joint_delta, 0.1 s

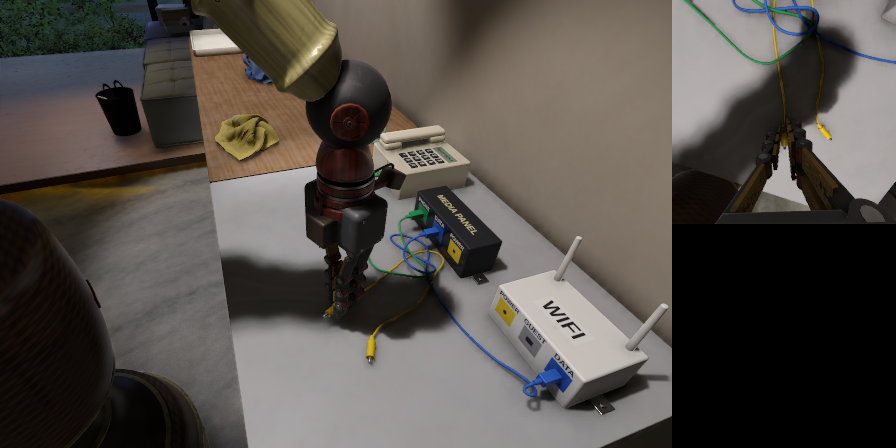R joints 41 15 42 80 0 43 137, 471 -379 754, -1 0 -100, 4 -100 0, 9. Torso joints 73. Camera 227 -643 1175, 51 58 -63, 76 -65 1

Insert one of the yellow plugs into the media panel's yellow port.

R501493493502506514404491
